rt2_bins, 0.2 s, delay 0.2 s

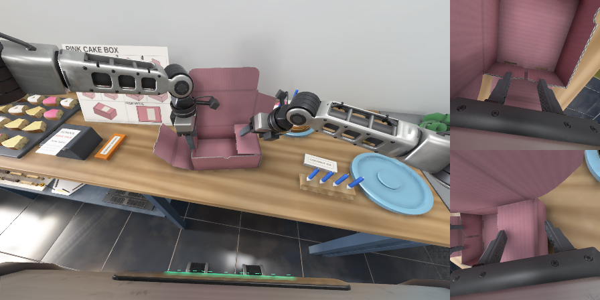R 497 -83 87, 41 41 -82, 24 -91 -33, 70. L 466 126 83, 1 0 -100, -100 -4 -1, 48. Base. Head 2 52. Camera 114 2 477, 62 2 -79, 3 -100 0

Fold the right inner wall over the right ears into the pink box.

0 126 122 117 112 126 118 165 128 128 128 128 128 128 143 128 128 128 128 128
